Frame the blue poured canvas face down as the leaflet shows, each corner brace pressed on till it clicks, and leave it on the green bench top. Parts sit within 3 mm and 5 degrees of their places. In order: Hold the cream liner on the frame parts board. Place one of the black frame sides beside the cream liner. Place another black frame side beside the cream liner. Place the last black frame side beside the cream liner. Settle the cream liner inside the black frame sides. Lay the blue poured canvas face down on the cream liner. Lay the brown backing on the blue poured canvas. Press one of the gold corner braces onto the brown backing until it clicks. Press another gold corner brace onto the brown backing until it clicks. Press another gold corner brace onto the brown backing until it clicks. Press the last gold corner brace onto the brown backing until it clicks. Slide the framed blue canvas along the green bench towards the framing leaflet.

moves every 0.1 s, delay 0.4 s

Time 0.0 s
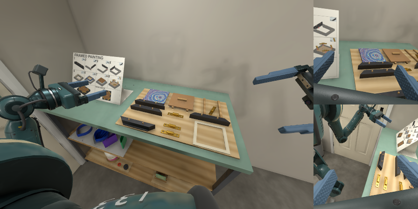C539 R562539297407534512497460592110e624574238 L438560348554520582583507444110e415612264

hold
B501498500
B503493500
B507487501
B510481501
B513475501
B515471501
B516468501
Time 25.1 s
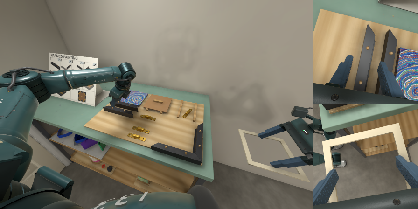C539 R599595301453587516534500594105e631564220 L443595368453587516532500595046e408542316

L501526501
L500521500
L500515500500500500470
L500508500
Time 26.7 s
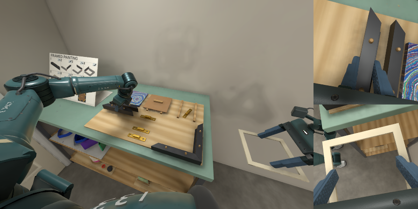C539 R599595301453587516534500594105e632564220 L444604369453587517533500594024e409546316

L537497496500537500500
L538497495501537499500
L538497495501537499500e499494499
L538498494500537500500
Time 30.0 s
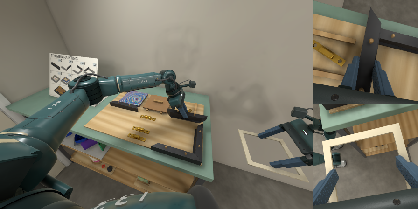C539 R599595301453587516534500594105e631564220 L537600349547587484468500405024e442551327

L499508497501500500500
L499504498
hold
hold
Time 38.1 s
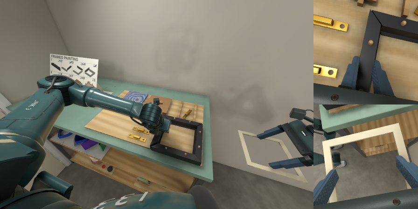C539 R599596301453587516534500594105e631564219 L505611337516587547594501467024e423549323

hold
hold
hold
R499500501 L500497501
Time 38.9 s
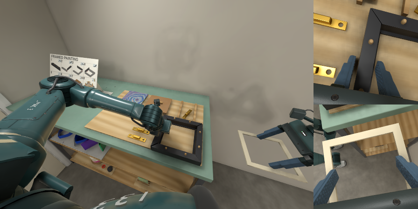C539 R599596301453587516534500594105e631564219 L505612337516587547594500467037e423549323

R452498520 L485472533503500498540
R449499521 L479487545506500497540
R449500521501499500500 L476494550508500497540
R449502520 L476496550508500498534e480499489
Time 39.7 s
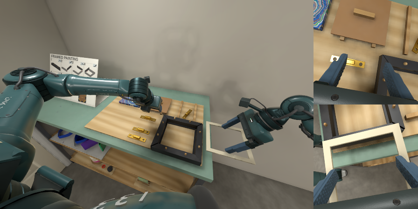C539 R566596315454587516533500594105e624572240 L495594359519582554594500467070e411541317

R455508518 L476502550507500497500
R461507516 L476504550508499498500e500504500
R469505513 L476505550508499498500e503502502
R478503509 L477505548507500497500e506504504
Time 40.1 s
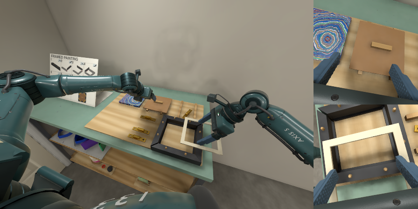C539 R544598324453587516533500594105e613575256 L484593381522575563594500467090e405542314

R489502505 L479506545506500497500e509507506
L481506541506500498500
L485504533505500499500
L489502526504500499500
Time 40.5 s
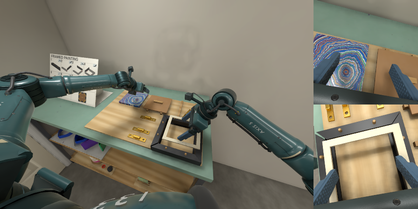C539 R529601330453587516533500594105e602577267 L475595400524568570595500467090e405544314

L494502514503500499500
hold
hold
hold
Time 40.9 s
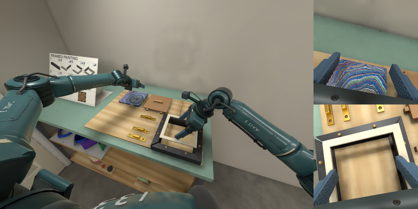C539 R527601331453587516533500594105e600576269 L465596419526561575594501467090e409546316

hold
hold
hold
L501501500
hold
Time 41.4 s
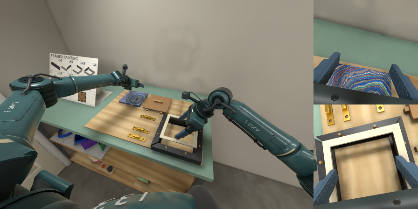C539 R527601331453587516533500594105e600577269 L464596421526559576594500467090e410547317

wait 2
R499501499
R499503499
R499505498
R499506498
R499505498
R499505497
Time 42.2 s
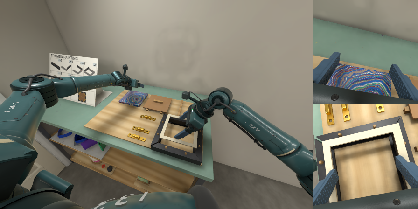C539 R527601331453587516533500594105e600577268 L465597421526559576594500467090e410547317

R499505497
R499505498500500501500
R499505499
R500506500
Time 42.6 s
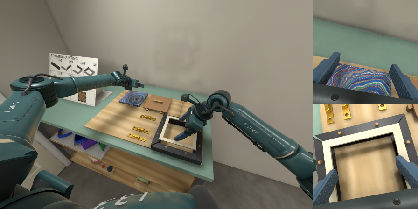C539 R526603330453587516533500594105e600578268 L465597421526559576594500467090e410547317

R500506500
R500506500
R500505500
R500505500
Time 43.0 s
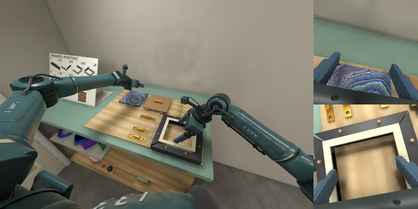C539 R526605329452586516533500594105e600579267 L465597421526559576594500467090e410547317

R500506500
R501506500
R501506500
R500506500
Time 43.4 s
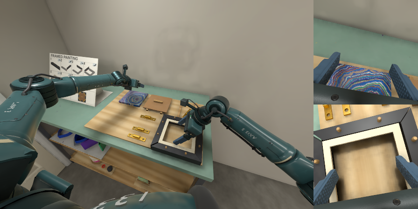C539 R526608329452586516533500594105e600580266 L465597421526559576594500467090e410547317

R499506500
R499505500
R500505500
R500504500
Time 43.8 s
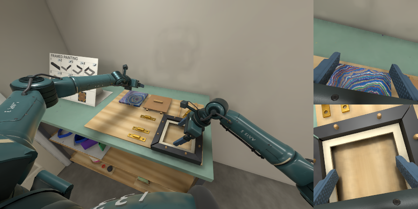C539 R526610329452586516533500594105e600581265 L465597421526559576594500467090e410547317

R500500500
hold
hold
hold
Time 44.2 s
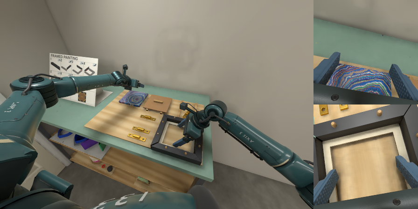C539 R526612330452586517533500594105e600582265 L465597421526559576594500467090e410547317

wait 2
R500500500500500500490
R500500500500500500490
R500500500500500500490
R500500500500500500497
hold
R500490500 L503499502
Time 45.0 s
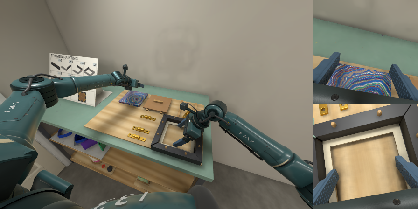C539 R526612330452586517533500594099e600582265 L465597421526559576594500467090e410547317

R501477499 L507497505
R509466499 L507497505
R520461500
R534469500
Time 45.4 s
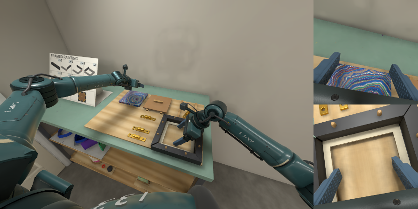C539 R526612329452586516533500594092e600582265 L465597421526559576594500467090e410547317

R548484501
R555495501
R557498501
R557501500499500499500
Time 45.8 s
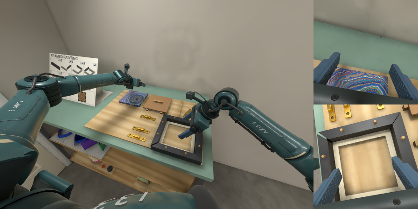C539 R532597329452586517533500594092e603576266 L467596423527559576594500467090e413547318

R556503500500501499500
R553505500
R550505501
R541505501
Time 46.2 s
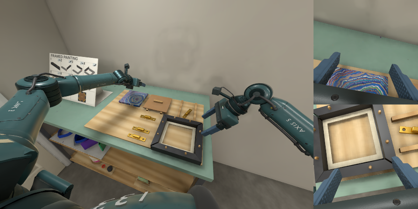C539 R555594329452586517533500594092e613572258 L467596423527559576594500467090e413547318

R533504500
R520503500
R508501500
hold
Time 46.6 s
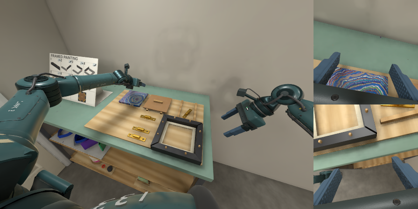C539 R576596329452586517533500594092e620570250 L467596423527559576594500467090e413547318

hold
L502511511
L503522521
L504527521
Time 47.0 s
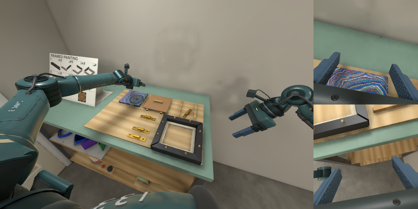C539 R585597329452586517533500594092e621569248 L467596423526559576594500467090e413547318

L502526516
L501524509
L500521502
L498513495
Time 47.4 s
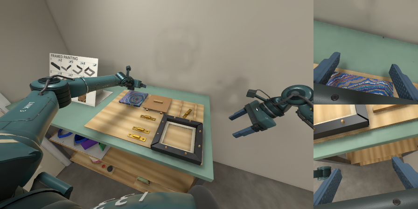C539 R585597329452586517533500594092e621569248 L467602428527559576594500467090e418550321

L495506488
L494501480498500500500
L493501474496500501500e475488493
L492501471495500502500
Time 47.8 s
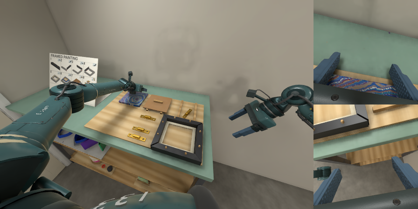C539 R585597329452586517533500594092e621569248 L468611431527559576594500466090e426556323

L492501469495500502500
L492501469495500502500
L493501470495500501500
L493502470495500501500
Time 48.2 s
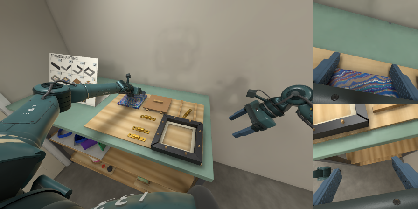C539 R585597329452586517533500594092e621569248 L465612422526562574594500467090e417553320

L493502470495500502500
L492502470495501502500
L492502470495501501500
L492502470495500501500e484494487
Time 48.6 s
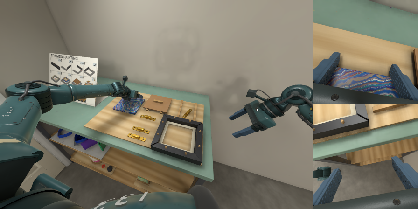C539 R585597329452586517533500594092e621569248 L462612409524567570594500467090e406550314

L492502470494500502500e486493488
L492502470494500502500
L493502470495500501500
L492502470495500501500
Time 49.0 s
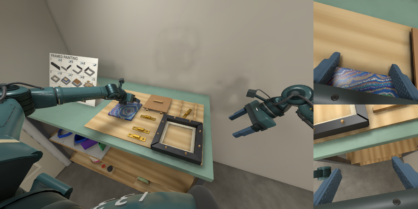C539 R585597329452586517533500594092e621569248 L459612398523571566594500467090e398549308

L492501471495500502500
L493501471495500502500
L493501471495500501500
L492501470495500501500
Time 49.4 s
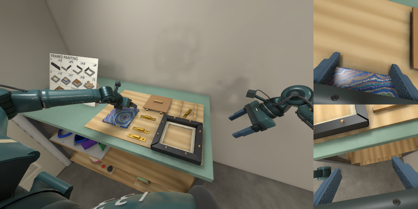C539 R585597329452586517533500594092e621569248 L455613383521577560594500467090e391547302

L493502472495501502500
L496502483
hold
hold
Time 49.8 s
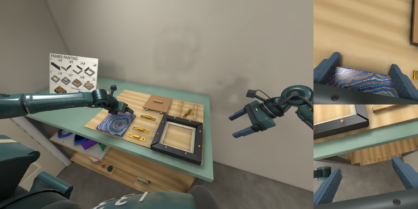C539 R585597329452586517533500594092e621569248 L452613372519581556595500467090e386547295

L500501500
L499501498
L497501488499500500500
L494502477498500501500
L494502476
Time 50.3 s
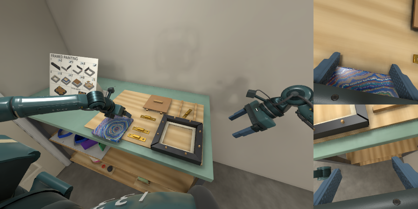C539 R585597329452586517533500594092e621569248 L451613364518583552594500467090e383546291

L495499482498500500500
L497488491
L500474500
L498463498499502498500
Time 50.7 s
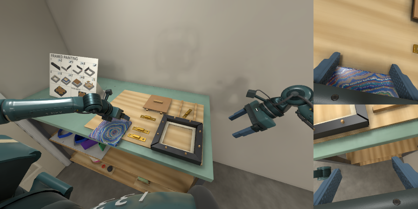C539 R585597329452586517533500594092e621569248 L449613359518584551594500467090e381546288

L494459492498505494500
L491472484495511487500
Re500500501 L491486479492516479495e487505460
L490493478491518475500e490509462
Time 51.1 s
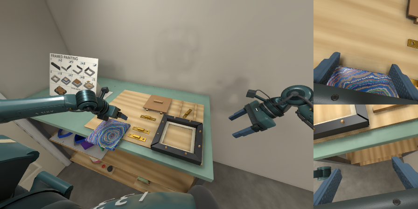C539 R585597329452586517533500594092e621569248 L448605354518585549594499467090e378545283

L490494477491519474500e494511471
L489495475491520474500
L488495472490521473500
L486494472490515471500
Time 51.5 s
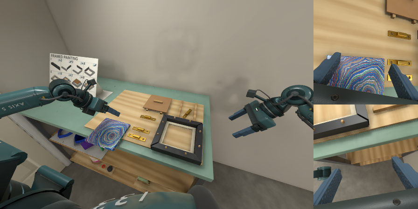C539 R585597329452586517533500594092e621569248 L444595346546582536584474451085e373545269

L485493476489501471500
L484495479487487474500e498510466
L485497482486478477500e500513454
L485498484485474478500e503512449
